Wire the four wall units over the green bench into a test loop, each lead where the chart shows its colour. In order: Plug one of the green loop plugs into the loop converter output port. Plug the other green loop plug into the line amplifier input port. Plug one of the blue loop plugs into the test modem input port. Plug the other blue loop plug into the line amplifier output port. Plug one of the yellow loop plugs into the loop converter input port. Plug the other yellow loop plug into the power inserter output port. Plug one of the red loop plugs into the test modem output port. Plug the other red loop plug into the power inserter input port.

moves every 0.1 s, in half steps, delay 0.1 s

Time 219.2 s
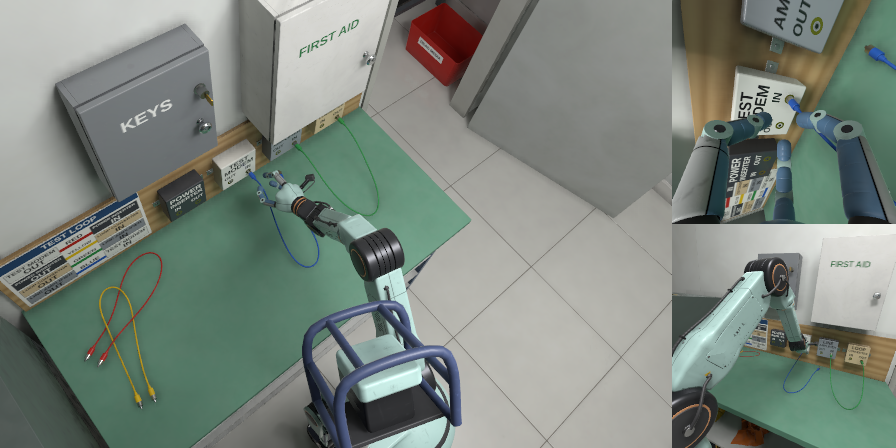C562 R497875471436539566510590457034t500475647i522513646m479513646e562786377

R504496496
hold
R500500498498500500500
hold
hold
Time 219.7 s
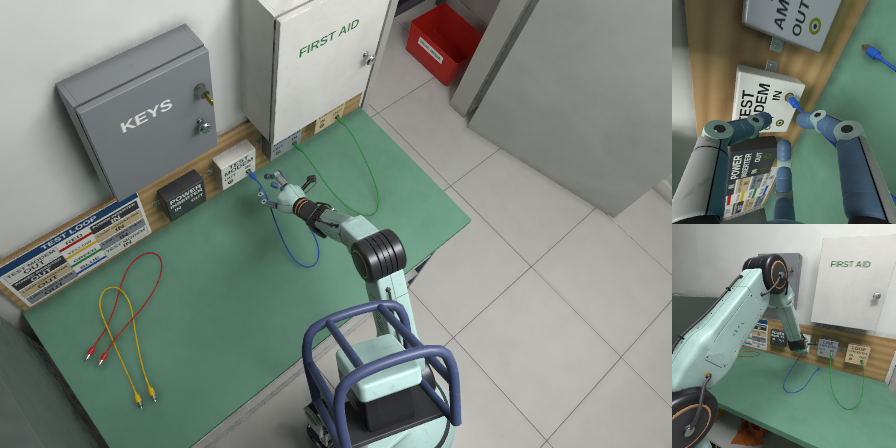C562 R497874470436540566510589456034t500475647i522513646m479513646e563785377

R500486500494498500500t500501499
R502470500486496501500t500507497i493496497m507495497
R508460500480496497500t500502500i498499501m502499501
R514460503478500491500t500508497i490494496m510494496
R519468513477508485500t500516493i481489489m519489489
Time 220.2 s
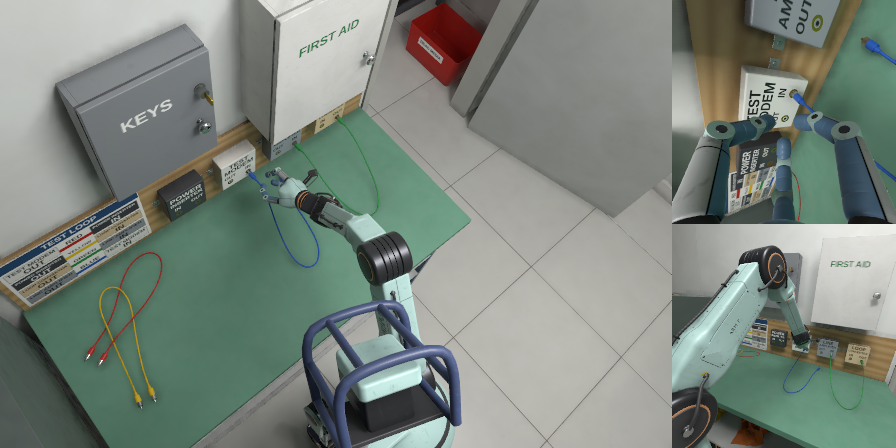C562 R499867470436550559513582445024t500480646i518510645m483510646e566780372

R523486521481518479500t500498501i502501501m498501501
R525510529489526476500
R525534533495528478500
R521562535497530480500
R519582537499530480500
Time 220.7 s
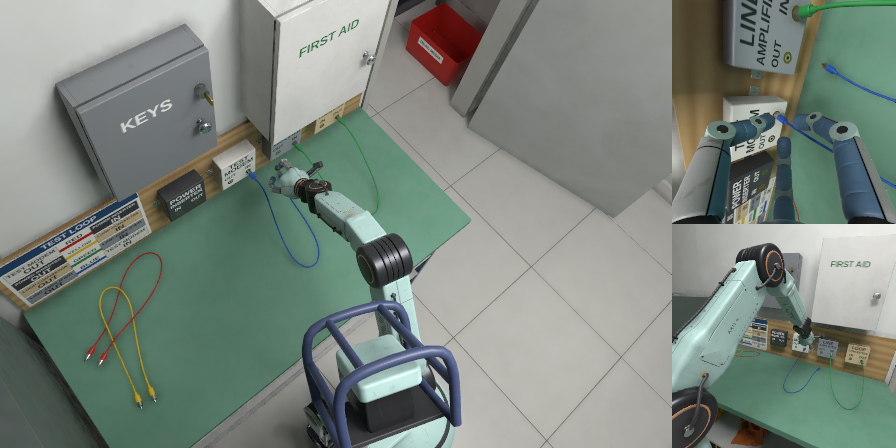C562 R506872479461565565514574435027t500478646i519511646m481511646e563783374

R515594533499526482500
R511598532501524484500
R507592530505520486500
R505588526508516490500
R501572520508512494500
